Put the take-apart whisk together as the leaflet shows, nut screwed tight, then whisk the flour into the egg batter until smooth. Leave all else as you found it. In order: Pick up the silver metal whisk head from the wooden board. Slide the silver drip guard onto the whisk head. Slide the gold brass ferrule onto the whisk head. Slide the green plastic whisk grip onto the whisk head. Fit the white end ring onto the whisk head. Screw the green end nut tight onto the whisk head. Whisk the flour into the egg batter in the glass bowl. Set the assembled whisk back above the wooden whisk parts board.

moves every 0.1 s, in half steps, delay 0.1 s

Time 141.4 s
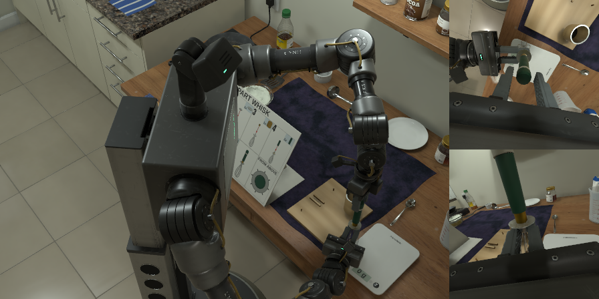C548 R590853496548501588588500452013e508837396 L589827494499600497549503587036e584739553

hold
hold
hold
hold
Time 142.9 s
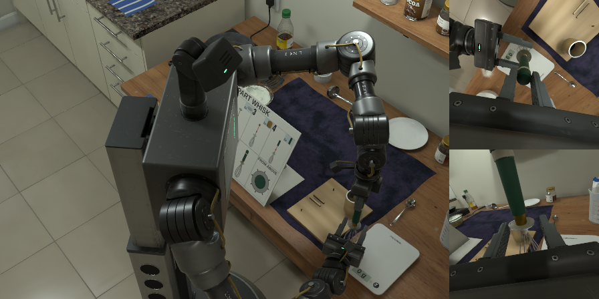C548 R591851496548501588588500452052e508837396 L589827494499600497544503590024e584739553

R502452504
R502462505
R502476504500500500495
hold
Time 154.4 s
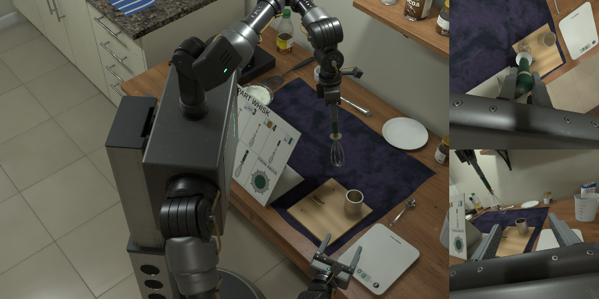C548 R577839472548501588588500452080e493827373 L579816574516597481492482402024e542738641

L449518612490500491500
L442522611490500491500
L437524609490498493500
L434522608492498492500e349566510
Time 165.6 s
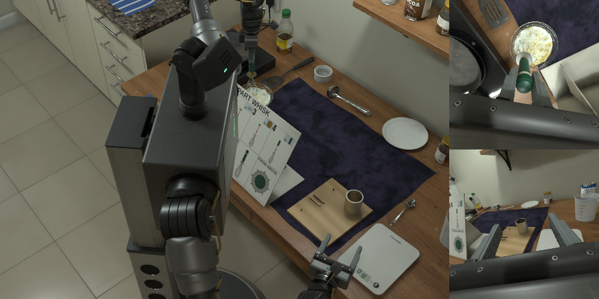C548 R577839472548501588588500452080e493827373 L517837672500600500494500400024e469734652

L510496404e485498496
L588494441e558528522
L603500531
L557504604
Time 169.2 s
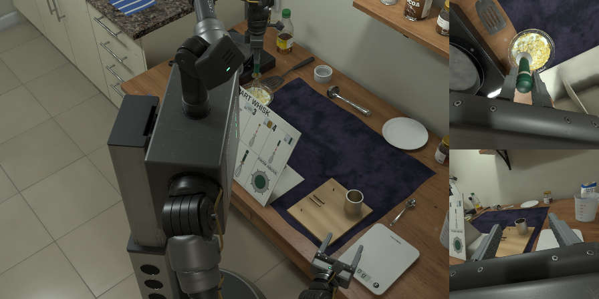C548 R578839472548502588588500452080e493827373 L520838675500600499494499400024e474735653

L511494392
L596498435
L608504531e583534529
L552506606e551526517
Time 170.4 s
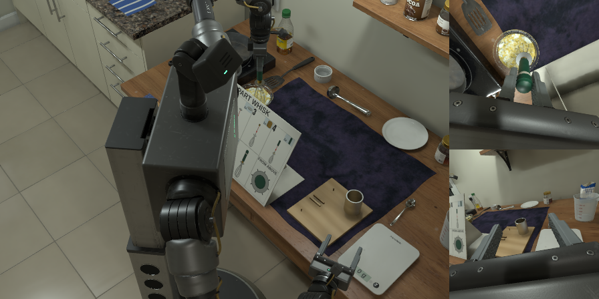C548 R578839471548501588588501452080e493827373 L528837663500600500493500400024e474735653

L396496542
L388492449
L470494393
L567498405e534516513
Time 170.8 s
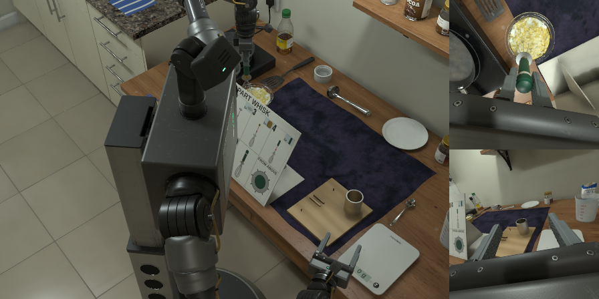C548 R576838471548501588588500452080e493827373 L512837664501600501494501400024e465731650

L611502494e577536529
L586506584e570534524
L491502607
L402498565
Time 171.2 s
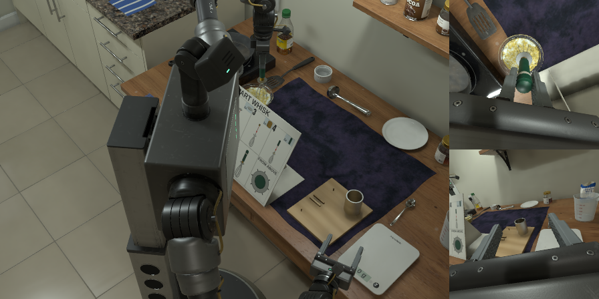C548 R578839472548502588588501452080e493827373 L527838671499600499493499400024e476736654

L392492469
L448492392e440480479
L548496402e514510507
L615500473e574534528
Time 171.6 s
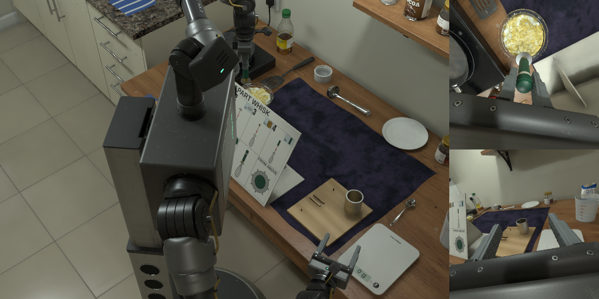C548 R576839471548501588588500452080e493827373 L513836661501600501494501400024e465731650

L591506562
L511506613
L420498575
L380492490e410466470
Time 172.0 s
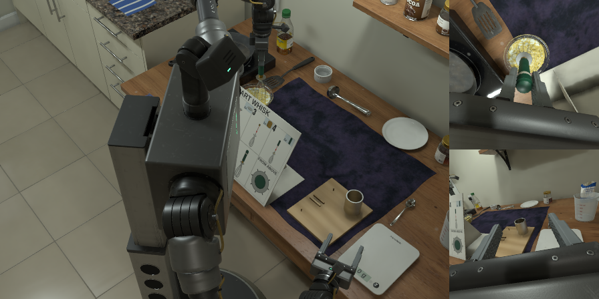C548 R578839472548502588588501452080e493827373 L526838673500600499494499400024e477736654

L434492411
L528496387
L593500458
L600504547
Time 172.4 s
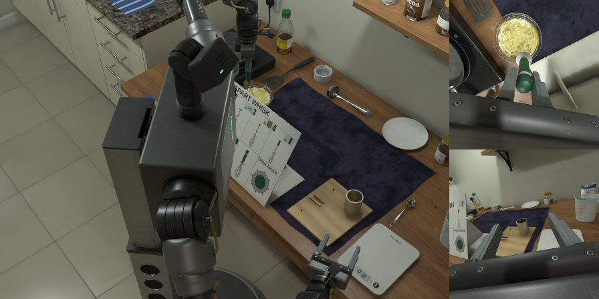C548 R576839471548501588588500452080e493827373 L518836658501600501494501400024e466732651

L527504591
L448500580e480492494
L432494548e460490489
L465492515
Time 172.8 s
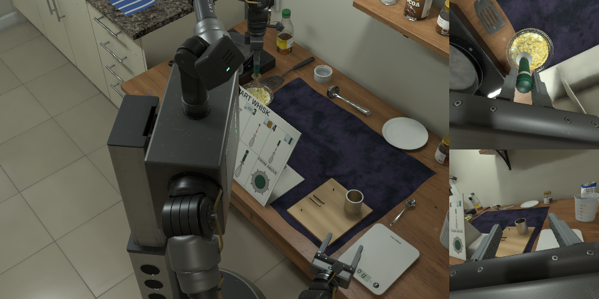C548 R578839472548501588588500452080e493827373 L521837674500600499494499400024e474734653

hold
hold
hold
hold
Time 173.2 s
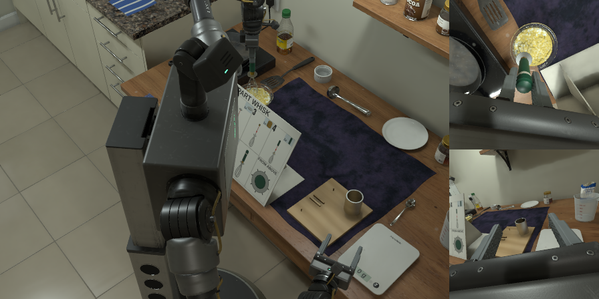C548 R578839472548501588588501452080e493827373 L519837674500600500494500400024e471734652

hold
L497496497
hold
hold
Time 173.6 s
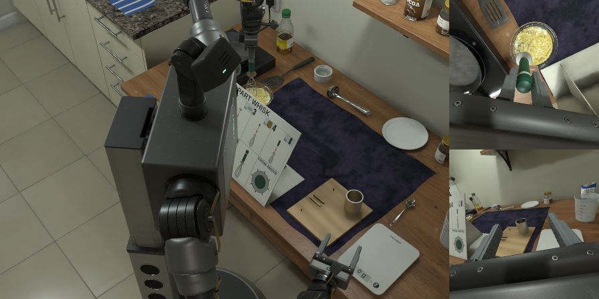C548 R577839471548501588588500452080e493827373 L518837674500600500494500400024e471734652

hold
L498500501
hold
hold
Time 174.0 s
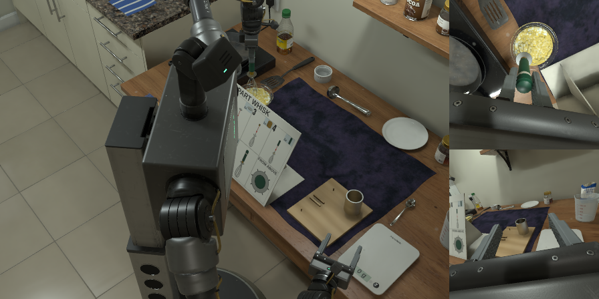C548 R577839472548501588588500452080e493827373 L518837674500600500494500400024e471734652

hold
hold
hold
hold
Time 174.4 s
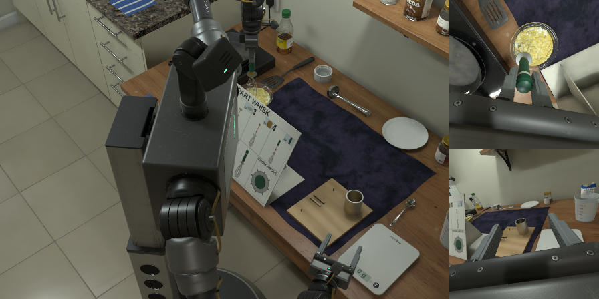C548 R577839472548501588588500452080e493827373 L519837674500600500494500400024e471734652

hold
L466498454
L449500411
L508498405
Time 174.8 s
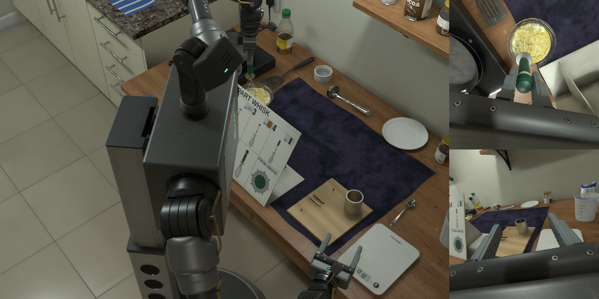C548 R578839472548501588588500452080e493827373 L515837669500600501494501400024e469733652

L585496440e554526522
L603500529
L557504604
L457502596
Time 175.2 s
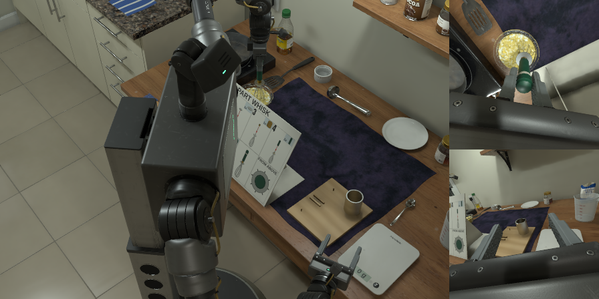C548 R577839471548501588588501452080e493827373 L527837664499600500494500400024e474735653

L387498531e423470475
L406492437e418472473
L483492383e462492488
L577496426
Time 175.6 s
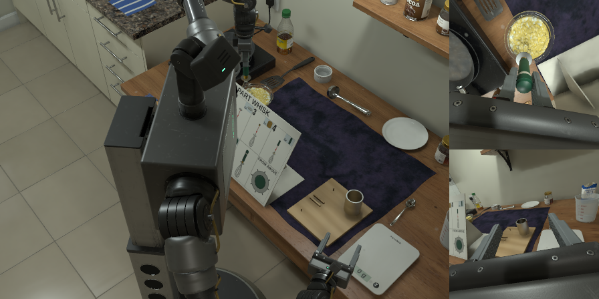C548 R576838472548501588588500452080e493827373 L512837666501600501494501400024e466732651

L621504512
L568506588
L473504611499500498500
L396496542e431472478
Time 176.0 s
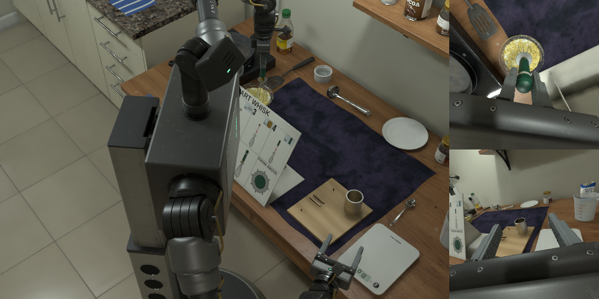C548 R578839472548502588588501452080e493827373 L526838673499600499494499400024e476735654

L388492449e407470469
L472494394e459488486
L568496406e536512512
L611502494e578530529
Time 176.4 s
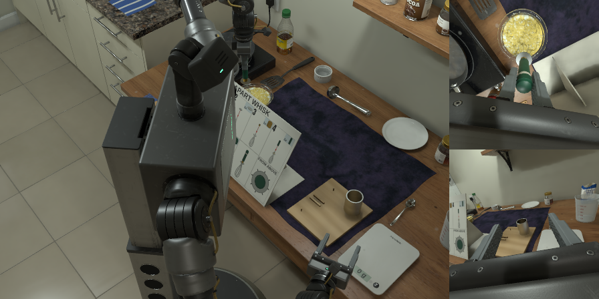C548 R576839471548501588588500452080e493827373 L517836659501600501494501400024e468732651

L585506583e574530524
L490502605e512504503
L402498565e446476482
L390492470e417468471
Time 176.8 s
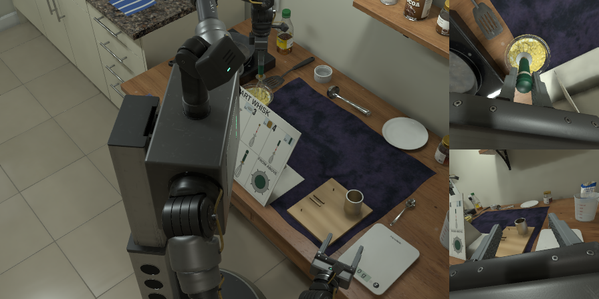C548 R578839472548502588588500452080e493827373 L520838674500600499494499400024e472734653

L446492393e442478478
L549496404e516508506
L615500473
L589506563
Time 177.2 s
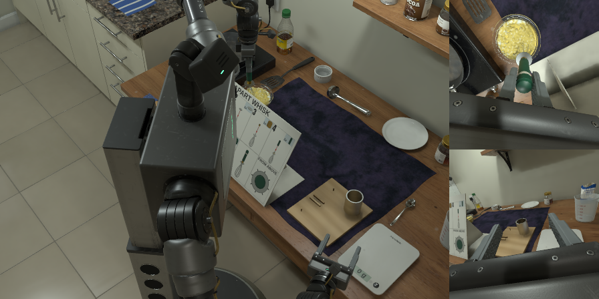C548 R576839471548501588588500452080e493827373 L519836659501600501493501400024e466732651

L512506615
L419498573e457482486
L378492491e410466470
L436492410e433478477
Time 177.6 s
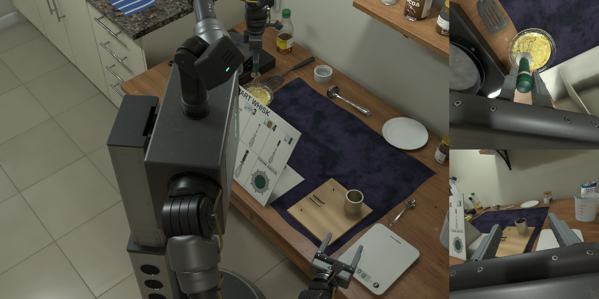C548 R578839472548501588588500452080e493827373 L519838674500600499494499400024e474734653

L528496387
L599500458
L608504550
L529504603
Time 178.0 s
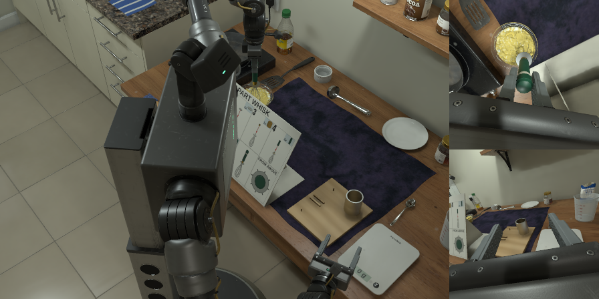C548 R577839471548501588588501452080e493827373 L524836661501600501493501400024e471733652

L433502591e470490491
L385494507e423472475
L412492416e417474471
L510494395
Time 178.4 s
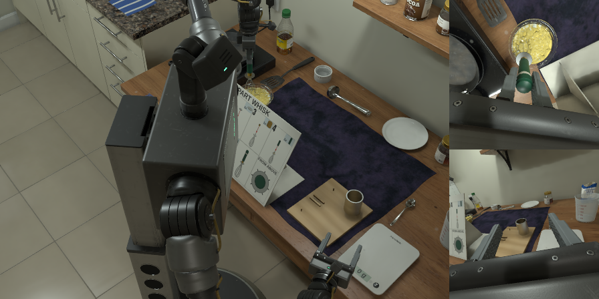C548 R576838472548501588588500452080e493827373 L512837667501600501494501400024e465731650

L598498435
L608504531
L551508604
L451502596e481498496
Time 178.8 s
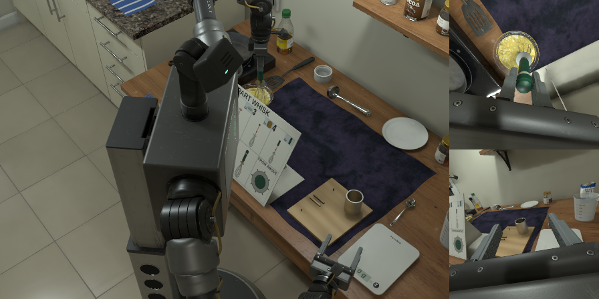C548 R578839471548501588588501452080e493827373 L528837664500600500493500400024e475734653

L382496531
L408492436
L485492384
L579498427
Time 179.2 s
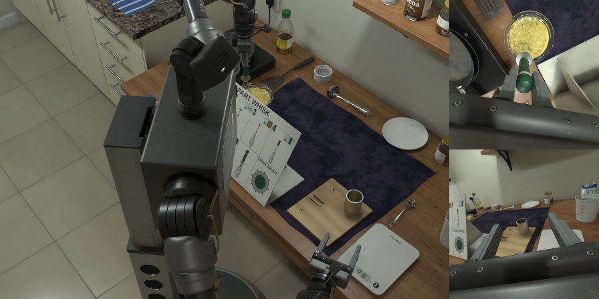C548 R576838471548501588588500452080e493827373 L513836662502600501494501400024e465731650

L618502513e586538530
L566506589e557530520
L470504610
L397496544
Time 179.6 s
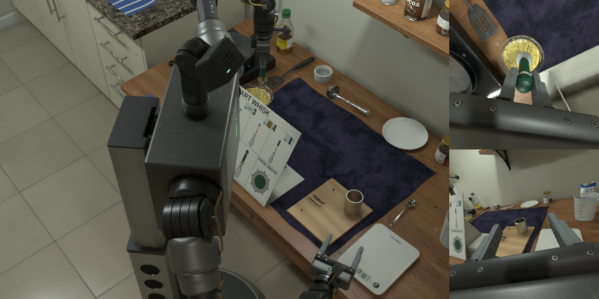C548 R578839472548502588588501452080e493827373 L528838670500600499493499400024e477735654

L390492450
L472492394e459486486
L564496403e532518512
L609502495e576534528
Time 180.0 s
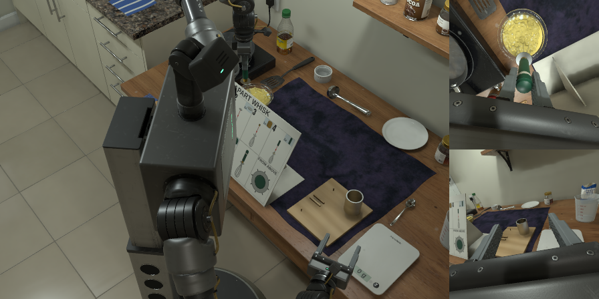C548 R576838471548501588588500452080e493827373 L514836661502600501494501400024e465730650

L587506582e574532524
L491502607e512504503
L403498563e449476483
L390494470e420466472
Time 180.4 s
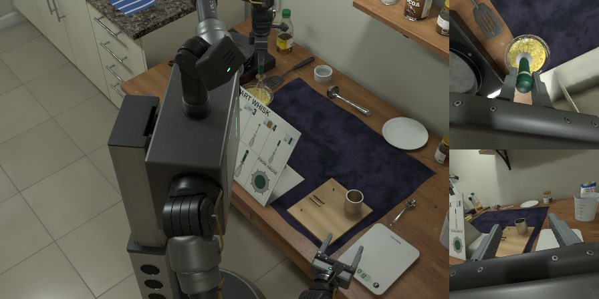C548 R578839472548502588588500452080e493827373 L520838674500600499494499400024e472733653

L447492395e440480479
L547496405
L615500473
L591506562
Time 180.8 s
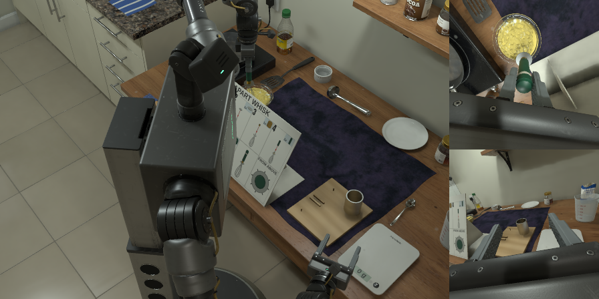C548 R576839471548501588588500452080e493827373 L519836659501600501493501400024e466731651

L514506614
L420498575e457484486
L379492488e413470471
L436492410
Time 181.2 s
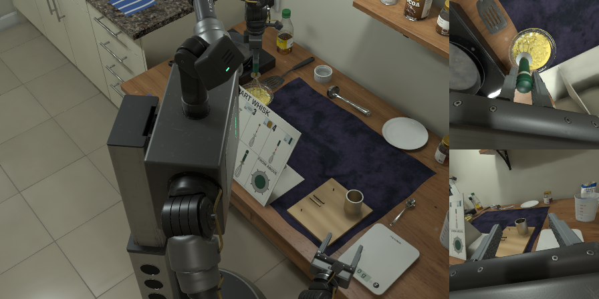C548 R577839472548501588588500452080e493827373 L515837672501600500494500400024e468732651

L527496387
L595500458
L598504548
L528504593
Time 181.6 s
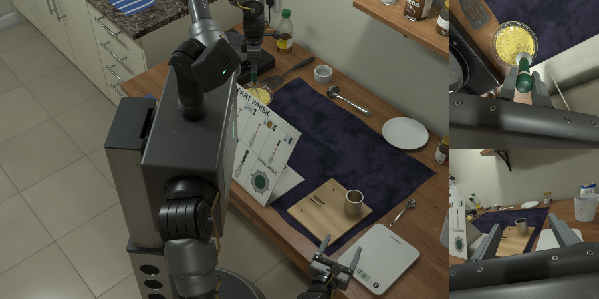C548 R578839471548501588588501452080e493827373 L526837663500600500493500400024e475734653

L447500583e478498495
L432494548e463490490
hold
L497498499
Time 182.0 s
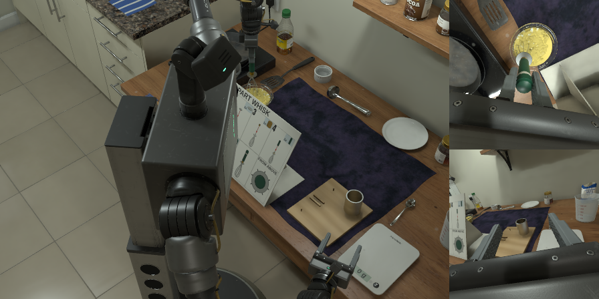C548 R576838472548501588588500452080e493827373 L518837674501600500494500400024e472733652

hold
hold
hold
hold
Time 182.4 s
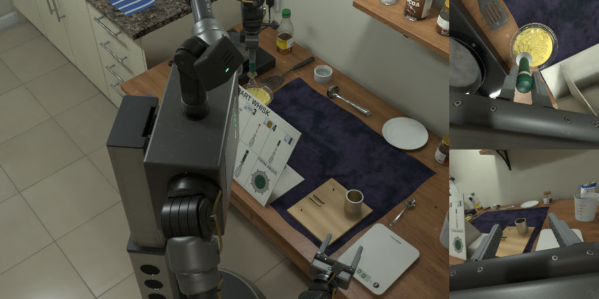C548 R578839472548501588588500452080e493827373 L519837674500600500494500400024e472733652

hold
hold
hold
hold
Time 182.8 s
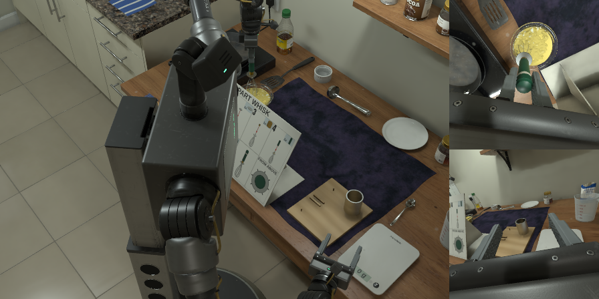C548 R577839471548501588588500452080e493827373 L519837674501600500494500400024e472733652

hold
hold
hold
hold
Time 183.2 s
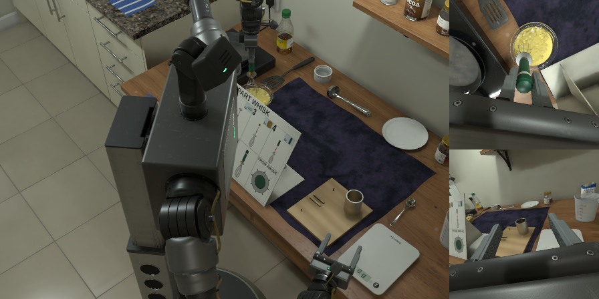C548 R577839471548501588588500452080e493827373 L518837674501600500494500400024e472733652

L469500455
L450500413
L507496403
L585494440e555526521
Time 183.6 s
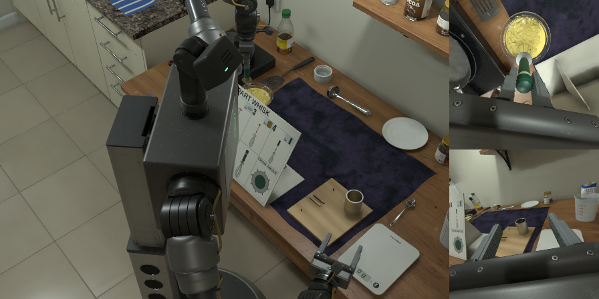C548 R577839472548501588588500452080e493827373 L514837662501600501494501400024e466730650

L601500530e576536528
L557504604e551526517
L457504596e482492495
L387498531e428466475
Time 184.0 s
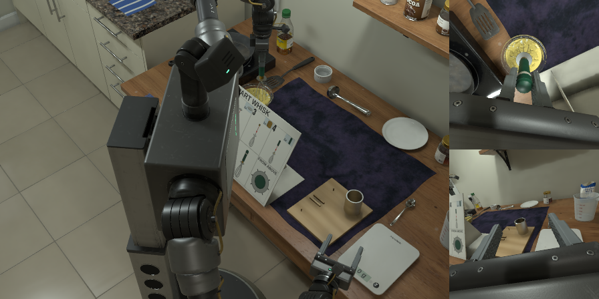C548 R578839472548502588588501452080e493827373 L526838673500600499494499400024e476735653

L404492438e420468472
L483492383
L579496426
L619502512
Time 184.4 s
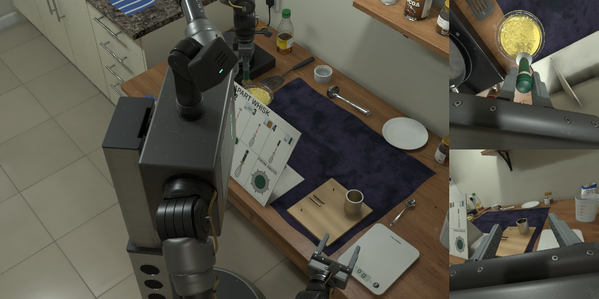C548 R576838471548501588588500452080e493827373 L515836659502600501494501400024e466731650

L566506589
L470504610e496502500
L397496544
L388492449
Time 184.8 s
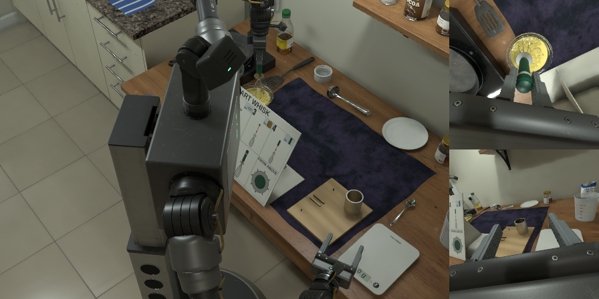C548 R578839472548502588588501452080e493827373 L523838675500600499494499400024e476734653

L470494393
L568496406
L610502497
L585506583e570534524
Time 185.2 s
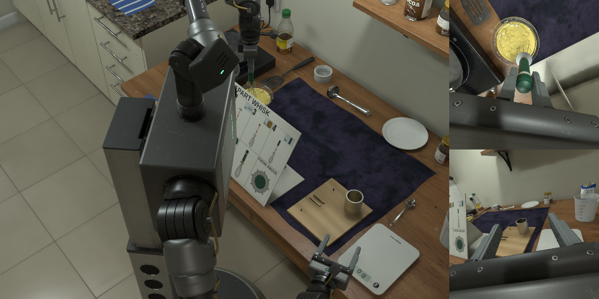C548 R577839471548501588588500452080e493827373 L521836658501600501493501400024e469731651

L490504605e506510504
L401498564e444480483
L390492470e417466471
L446492393
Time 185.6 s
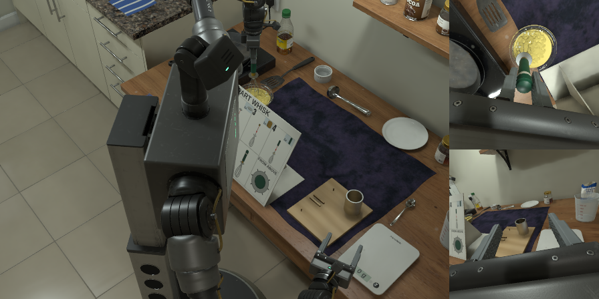C548 R577839472548501588588500452080e493827373 L516838674501600500494500400024e473733653

L548496402
L615500473
L592506564
L514506614e526516510
